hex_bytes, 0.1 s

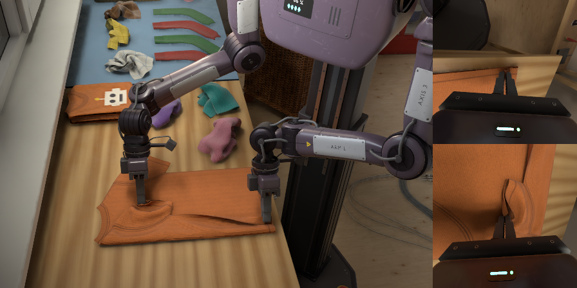R -173 935 871, 6 91 -42, 12 -42 -90, 2. L 151 935 817, 6 91 -42, 12 -43 -90, 4. Base. Camera 1717, 2 65 76, 100 -3 0

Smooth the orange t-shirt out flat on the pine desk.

7FE7FF7F6800800800C767FF8047EC800800800C8B800800800
